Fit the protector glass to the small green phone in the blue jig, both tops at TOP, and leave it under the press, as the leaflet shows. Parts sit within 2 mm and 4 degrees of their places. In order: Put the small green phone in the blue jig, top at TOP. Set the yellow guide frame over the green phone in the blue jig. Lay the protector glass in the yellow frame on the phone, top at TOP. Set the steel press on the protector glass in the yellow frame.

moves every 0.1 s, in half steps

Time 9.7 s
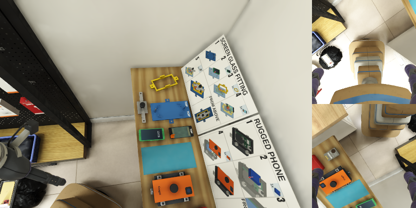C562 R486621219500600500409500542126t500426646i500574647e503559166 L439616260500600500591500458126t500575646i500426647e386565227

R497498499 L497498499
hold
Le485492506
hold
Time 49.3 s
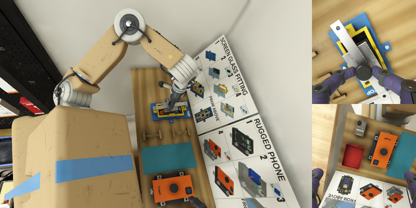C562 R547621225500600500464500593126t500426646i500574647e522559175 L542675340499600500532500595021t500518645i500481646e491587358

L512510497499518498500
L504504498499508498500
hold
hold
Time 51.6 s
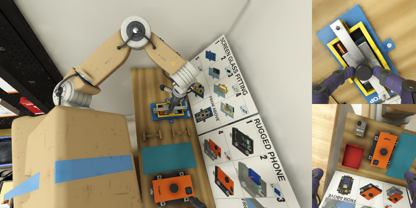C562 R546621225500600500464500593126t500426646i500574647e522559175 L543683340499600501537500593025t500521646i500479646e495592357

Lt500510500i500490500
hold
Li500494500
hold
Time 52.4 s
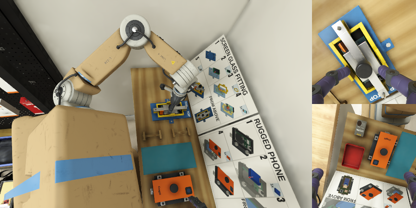C562 R546621225500600500464500593126t500426646i500574647e522559175 L543680340499600501537500593044t500531646i500470646e495591357

L486440497
L472430494
L451428492499500498500
L438436491
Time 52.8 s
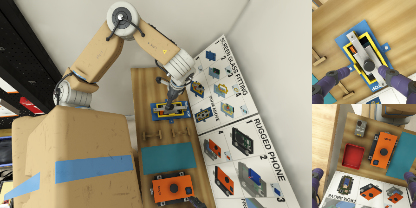C562 R546621224500600500464500593126t500426646i500574647e522559174 L535665339500600501537499593044t500531646i500470646e487583358

L442448491
L456462494
L477482497
L490492498
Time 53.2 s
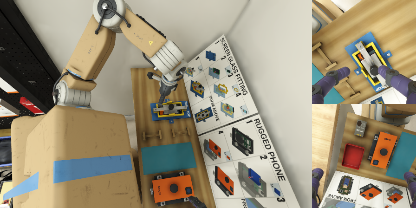C562 R546621225500600500464500593126t500426646i500574647e522559175 L528659338500600501537499593044t500531646i500470646e479579361

hold
hold
hold
hold
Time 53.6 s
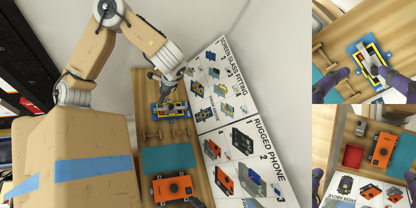C562 R546621225500600500464500593126t500426646i500574647e522559175 L528659338500600501537500593044t500531646i500470646e479579361

hold
hold
hold
hold
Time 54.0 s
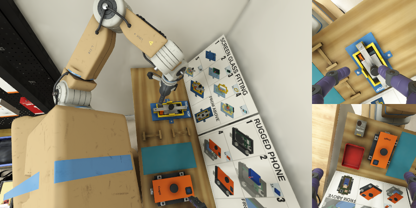C562 R546621225500600500464500593126t500426646i500574647e522559175 L528659338500600500537500593044t500531646i500470646e479579361

done
